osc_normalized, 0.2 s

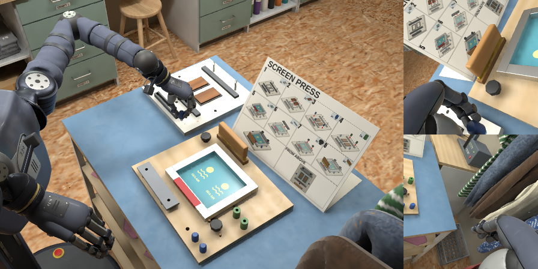R 361 -201 1199, 0 0 -100, 100 0 0, 96, tips 15 -12 123, 21 106 124, 4 106 125, -13 107 122, -28 104 102. L 440 420 961, 0 -1 -100, -99 -13 0, 13, tips 15 -31 124, 24 -60 126, 6 -60 126, -10 -43 56, -22 -41 51. Base. Camera 659 -585 1933, -10 68 -72, 99 15 0

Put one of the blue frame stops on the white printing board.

[0.000, 0.000, 0.000, 0.000, 0.000, 0.000, -1.00, 0.000, 0.000, 0.000, 0.000, 0.000, 0.000, 0.000, 0.000, 0.000, 0.000, 0.000, 0.000, 0.000, 0.000, 0.000, -0.067, 0.288, -0.006, 0.000, 0.000, 0.000, 1.00, 0.000, 0.000, 0.000, 0.000, 0.000, 0.000, 0.000, 0.000, 0.000, 0.000, 0.000, 0.000, 0.000, 0.000, 0.000, 0.000, 0.000, 0.000]
